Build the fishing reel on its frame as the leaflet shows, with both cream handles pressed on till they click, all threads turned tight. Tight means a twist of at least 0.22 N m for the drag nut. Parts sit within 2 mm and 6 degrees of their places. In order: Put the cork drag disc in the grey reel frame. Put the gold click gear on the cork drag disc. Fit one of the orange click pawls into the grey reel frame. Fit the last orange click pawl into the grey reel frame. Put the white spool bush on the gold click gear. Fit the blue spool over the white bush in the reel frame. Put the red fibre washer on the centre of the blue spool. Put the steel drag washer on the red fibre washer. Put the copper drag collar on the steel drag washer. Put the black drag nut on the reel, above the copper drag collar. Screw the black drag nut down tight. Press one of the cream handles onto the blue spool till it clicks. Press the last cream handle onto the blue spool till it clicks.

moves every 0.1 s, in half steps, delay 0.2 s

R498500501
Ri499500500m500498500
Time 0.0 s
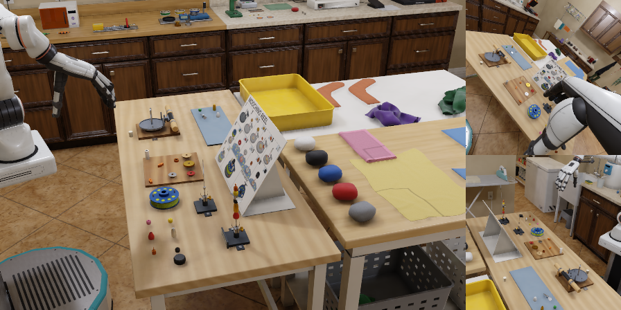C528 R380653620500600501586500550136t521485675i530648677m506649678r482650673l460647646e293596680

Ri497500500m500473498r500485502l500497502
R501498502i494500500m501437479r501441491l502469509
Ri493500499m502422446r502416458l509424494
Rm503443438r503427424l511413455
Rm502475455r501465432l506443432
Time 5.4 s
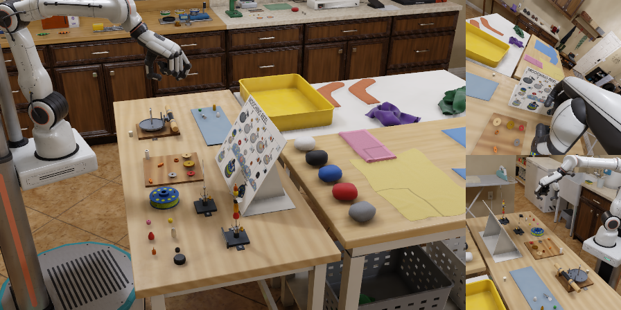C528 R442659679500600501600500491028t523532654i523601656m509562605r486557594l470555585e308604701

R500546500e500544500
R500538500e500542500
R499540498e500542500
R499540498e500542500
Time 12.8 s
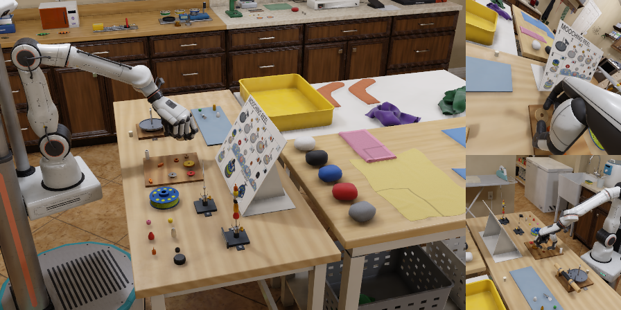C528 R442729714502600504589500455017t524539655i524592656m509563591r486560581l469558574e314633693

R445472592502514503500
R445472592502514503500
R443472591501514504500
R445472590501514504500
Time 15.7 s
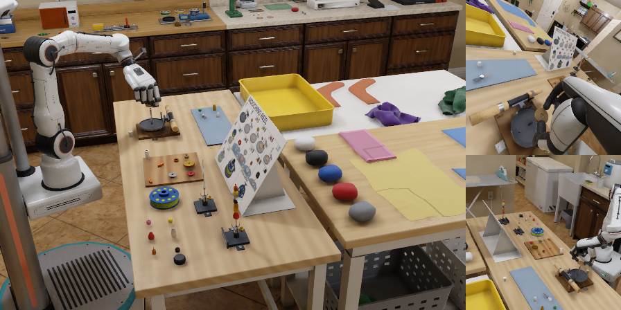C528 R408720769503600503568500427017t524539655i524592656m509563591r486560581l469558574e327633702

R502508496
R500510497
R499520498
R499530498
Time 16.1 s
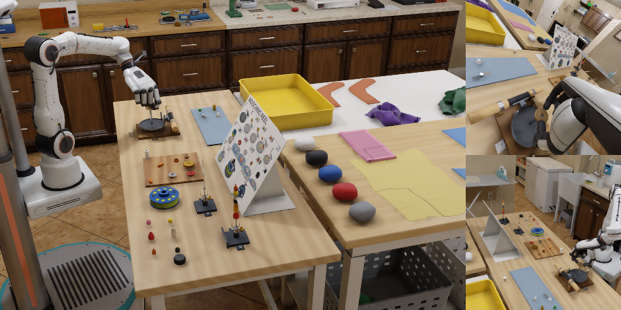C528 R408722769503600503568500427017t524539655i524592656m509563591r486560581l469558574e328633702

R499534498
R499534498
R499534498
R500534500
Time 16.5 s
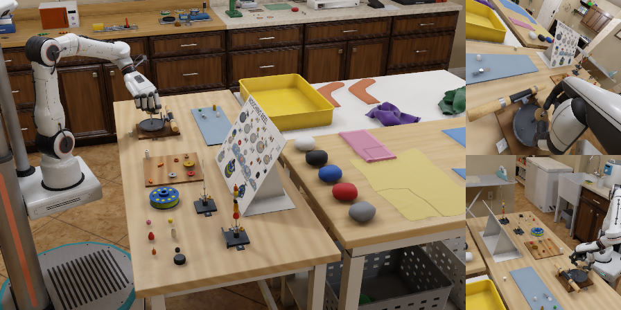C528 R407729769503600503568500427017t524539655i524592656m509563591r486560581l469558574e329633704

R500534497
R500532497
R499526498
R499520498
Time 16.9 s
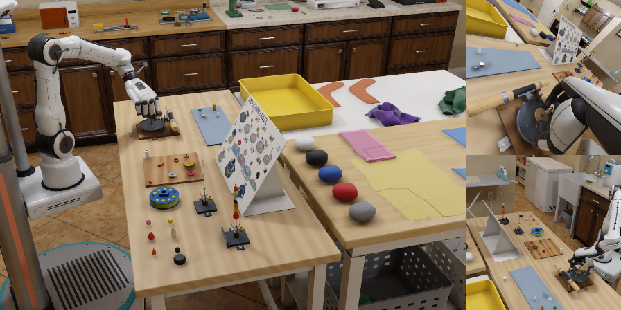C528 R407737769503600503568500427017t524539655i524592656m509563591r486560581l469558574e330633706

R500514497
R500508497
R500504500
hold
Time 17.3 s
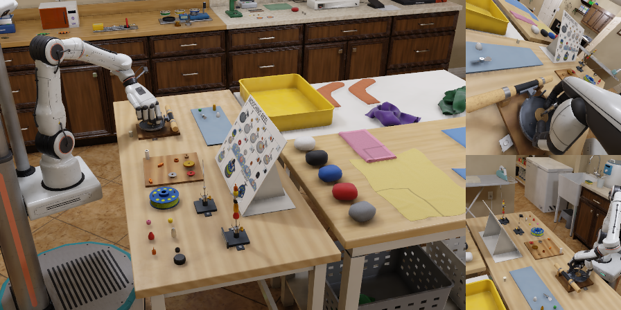C528 R407741769503600503568500427017t524540655i524592656m509563591r486560581l469558574e331633707

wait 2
Rt500502499i500498499
Rt500499500i500499500
Ri500501500
Rt500498500i500502500
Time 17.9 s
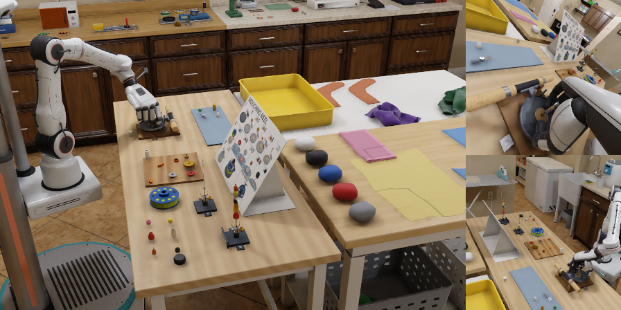C528 R407741769503600503568500427017t524539655i524592656m509563591r486560581l469558574e331634708

Rt500497500i500503500
R500498497t499496500i499504500
Rt499494500i499506500m500499505r500498503l501498503
Rt499496500m500500508r500498506l501497504
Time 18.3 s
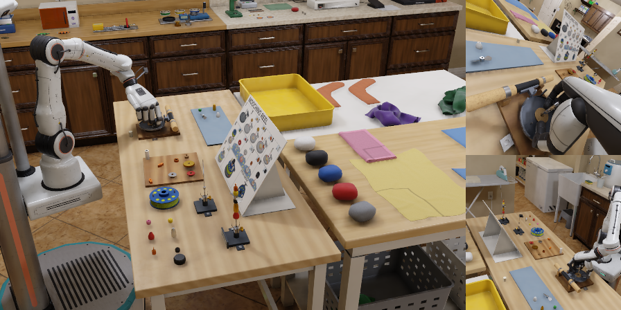C528 R407741769503600503568500427021t524537655i524595656m509563591r486560581l469558574e331634708

Rt500498500m500499510r500499505l501496505
Rm500500508r500499503l500499506
Rm500499506r500500503l500500505
Rr500500503l501501504
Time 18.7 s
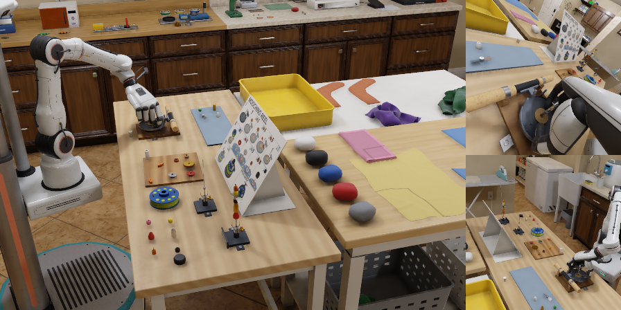C528 R407741769503600503568500427027t523533655i523600656m509562602r486558587l470554580e331634708

R499486498m500500502r500500503
R499460498r500500503l501500502
R499438498r500500503
R500430497r500500503
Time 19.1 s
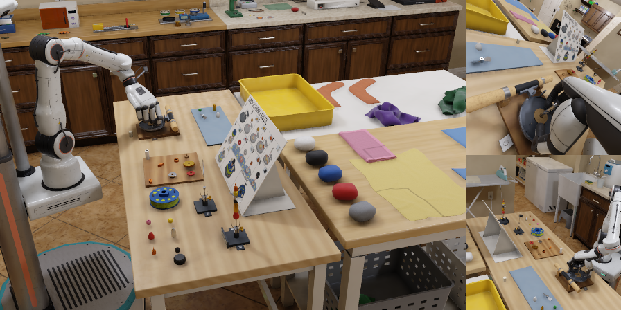C528 R407737769503600503568500427027t523533655i523600656m509562605r486558591l470555584e330633706

R504428492500506500500t500498502i500502502
R508428484500518500500
R516436465498526501500
R529448443498530501500
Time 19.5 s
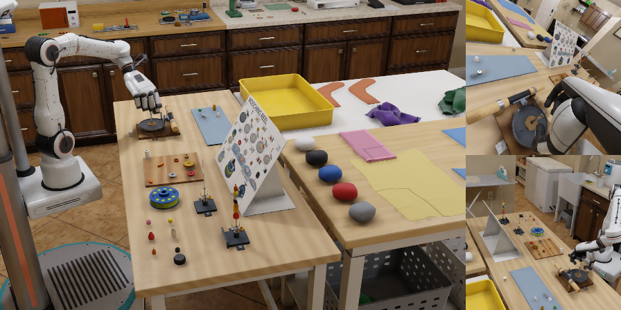C528 R408722768504600503564500423029t523531656i523601658m509562605r486558594l470555585e328633702

R540456424500532500500
R545462413498534501500
R547466409497536500500
R547474409497534500500
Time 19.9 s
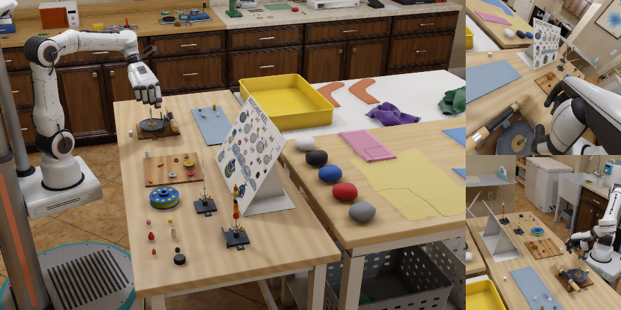C528 R416711753504600503544501410030t523531657i523602658m509562605r486558594l470555585e328633701

R548480408497536500500
R550486404497536500500
R549494405497536500500
R550500404497536500500
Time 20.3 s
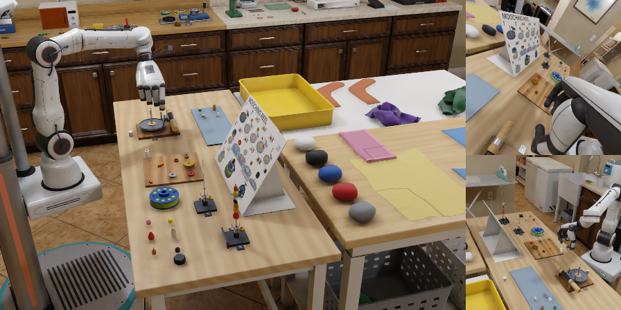C528 R426707734504600502520501402030t523531657i523602658m509562605r486558594l470555585e331633702

R550512407497534500500
R548524408497534500500
R545536411496536498500
R545546411496536498500
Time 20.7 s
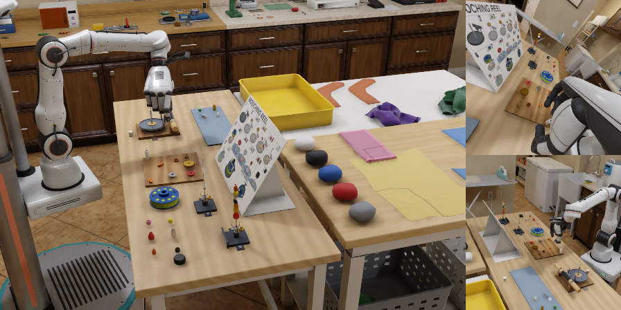C528 R437708714504600501494501400030t523531657i523602658m509562605r486558594l470555585e338634703

R543554417497536500500
R539560425499534498500
R537566427499534498500
R535566431499532498500
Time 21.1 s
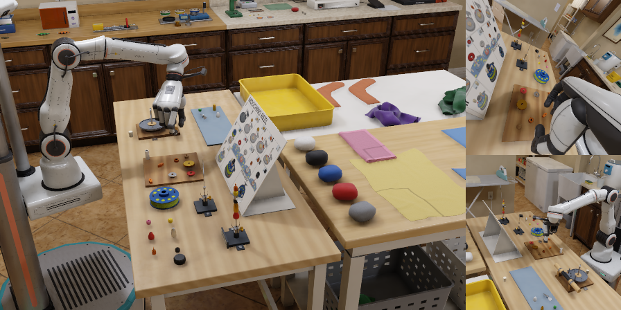C528 R446720697504600499468500405030t523531657i523602658m509562605r486558594l470555585e351637704

R529560443497528500500
R517550462499522498500
R507540480499516498500
R503530490499512498500
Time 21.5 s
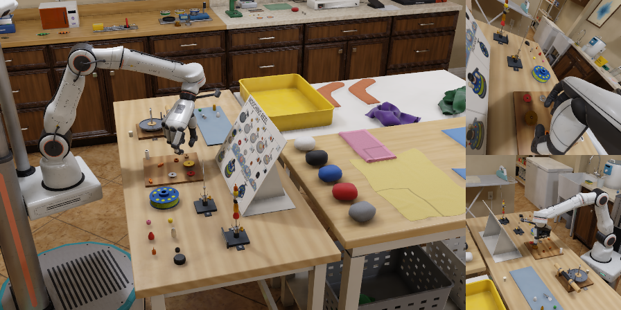C528 R452733685503600498449500414030t523531657i523602658m509562605r486558594l470555585e364642703

R500520497499508498500
R499514498499504498500
R499508498500502500500
hold
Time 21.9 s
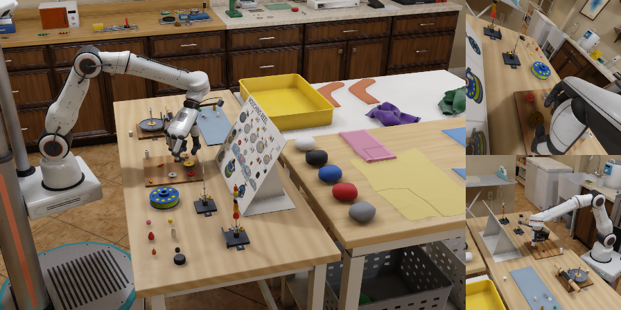C528 R453738683504600497443499418030t523531657i523602658m509562605r486558594l470555585e368644703

hold
R497498500
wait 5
R497498502
hold
R497498500
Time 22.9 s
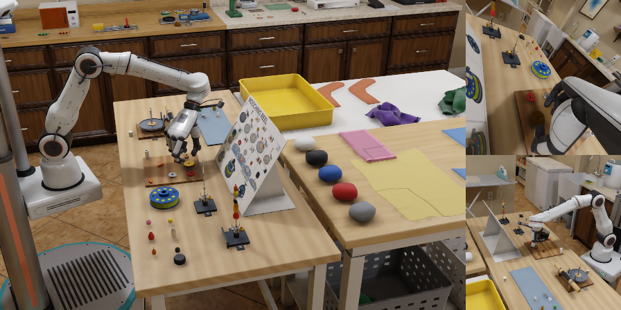C528 R453739683503600497443499418030t523531657i523602658m509562605r486558594l470555585e368644703

hold
hold
R500514500
R500530500
R498532501
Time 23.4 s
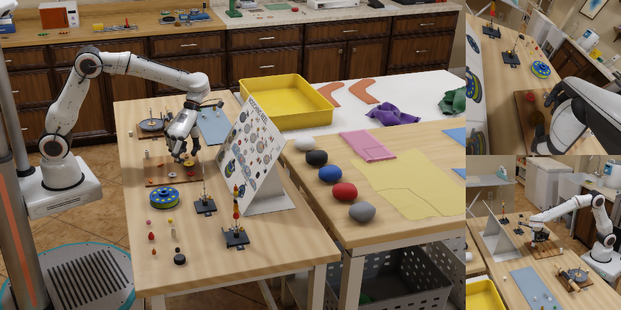C528 R453739683503600497443499418030t523531657i523602658m509562605r486558594l470555585e368644703

R497522500
R497516500
R499510498
hold
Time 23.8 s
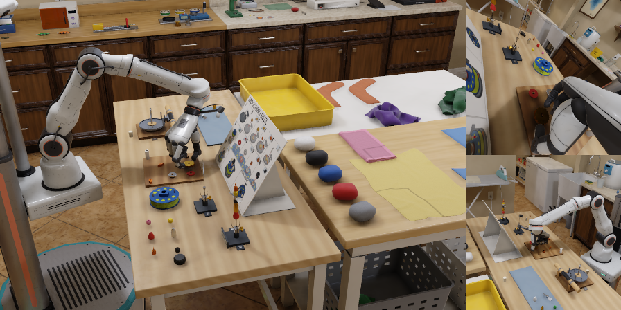C528 R453745684503600497443499418030t523531657i523602658m509562605r486558594l470555585e370646703

R497500500
Rt500503498i500498498
Rt500505498i500496498
R500498500
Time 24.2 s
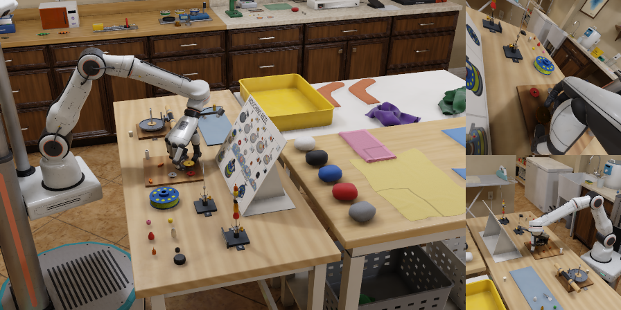C528 R453747683503600497443499418030t523531657i523602658m509562605r486558594l470555585e370646703

Ri501495500
Ri501495500
Ri500499500
Rt501503499i500499499m500500499r500500499l500500499
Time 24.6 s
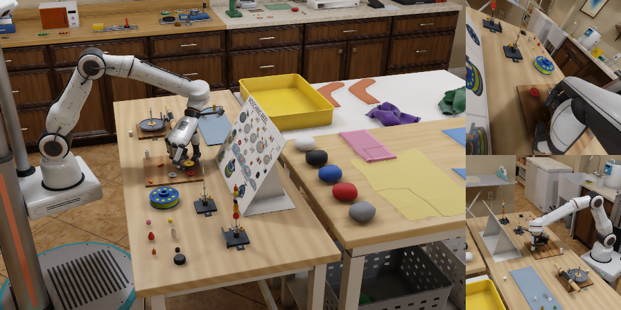C528 R453747684503600497443499418023t523535655i524597656m509562605r486558594l470555585e370646703

Rt501506498i500498498m500499495r500500496l501500496
hold
Ri501496499m500500495r500500496l501501496
Rm500500495r500500496l501501496
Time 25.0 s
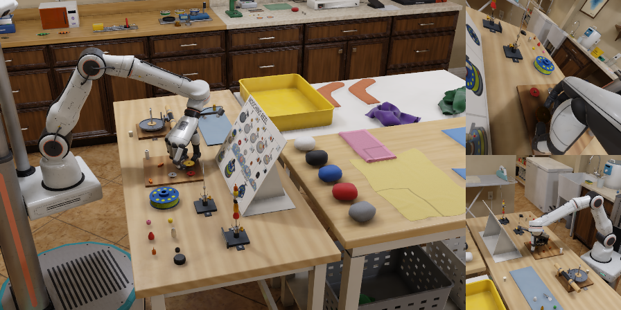C528 R453747684503600497443499418021t524536654i524597656m509561602r486558591l470555583e370646703

Rr500500496
Rm500500496r500501496l501501497
R497496500m500500496r499501496l500501497
R497488500
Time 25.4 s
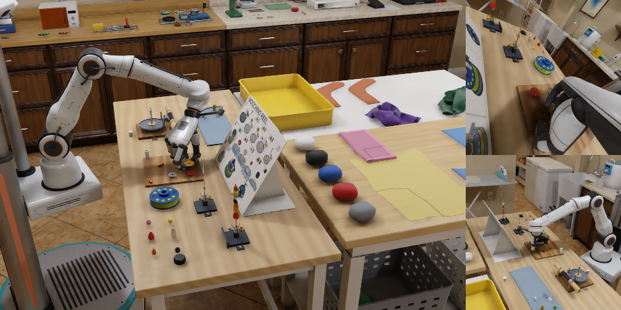C528 R453747684503600497443499418021t524537654i524597656m509561597r486557586l471556578e370646703

R497476500m500500496r499501496l500501497
R495462506500498500500
R488452517500496500500m500501497r500501497l500501497
R476452541500494500500
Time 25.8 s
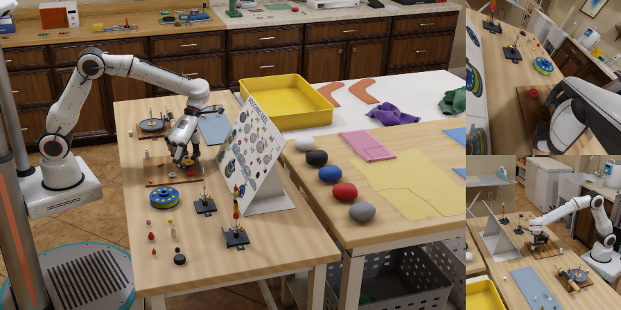C528 R453743684503600497443499418021t524537654i524597656m509561592r486558582l470558575e369645703

R464456565500494500500m500502498r500502498l500501499
R456466581500492500500
R452468592500492500500
R449472591500492500500
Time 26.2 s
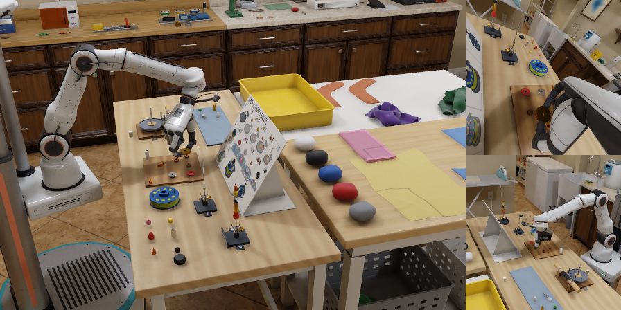C528 R447734694504600497446500416022t524537654i524597656m509563589r486560580l469559572e360641706

R449472594501490502500
R450474593501490502500
R450474593501492502500
R450474593501492502500
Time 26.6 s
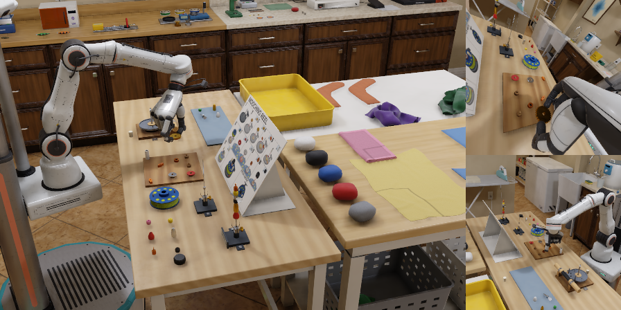C528 R437728714505600497453499412022t524537654i524597656m509564589r486560579l469559572e352638710

R449474594502492503500
R450474593502492503500
R452474592503492500500
R449474594503490500500
